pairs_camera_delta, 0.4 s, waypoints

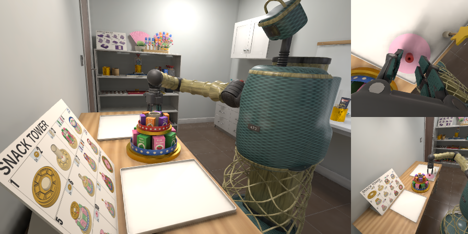R -123 6 1089, -5 96 28, 82 -12 56, 42. Camera 400, 5 -96 -29

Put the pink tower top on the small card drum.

position x=-2 y=+35 z=+10
